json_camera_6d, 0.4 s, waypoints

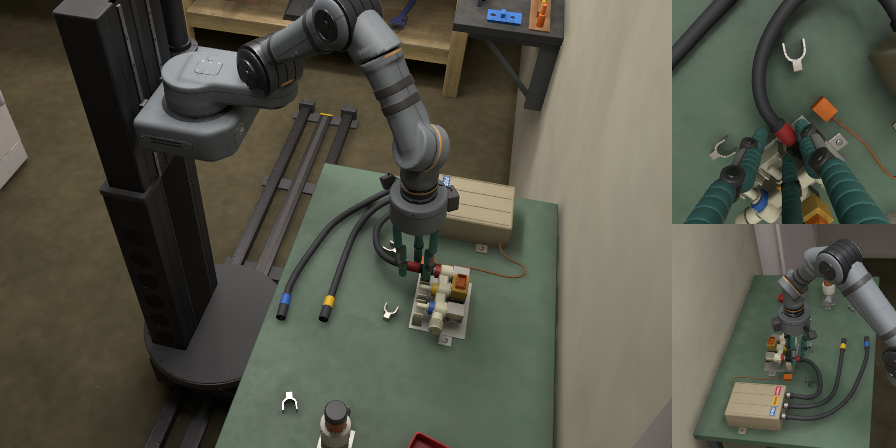R 154 82 1267, 6 69 72, 24 -71 66, 37. Camera 1035, 2 -68 -73
{"arm": {"position": [0.154, 0.082, 1.267], "rotation": [-0.969, -0.132, 0.209, 0.240, -0.711, 0.662], "gripper": 0.037}}

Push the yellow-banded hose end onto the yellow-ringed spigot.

{"arm": {"position": [0.147, 0.071, 1.252], "rotation": [-0.962, -0.153, 0.227, 0.268, -0.698, 0.664], "gripper": 0.037}}
